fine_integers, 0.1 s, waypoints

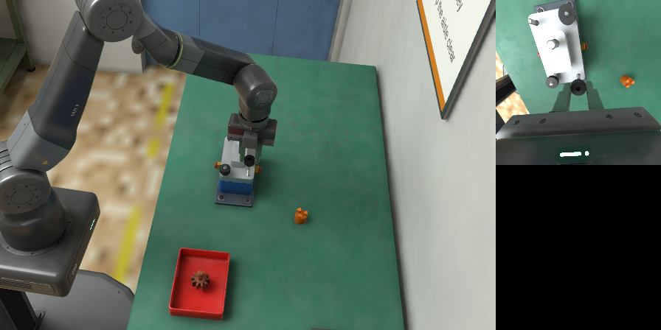R 531 238 145, 0 0 -100, 100 -2 0, 26. Base. Camera 591 -696 1175, -4 66 -75, 99 14 6
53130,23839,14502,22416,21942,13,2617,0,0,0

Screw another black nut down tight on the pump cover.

53141,23919,13224,22438,21951,25,34,-8,37,2
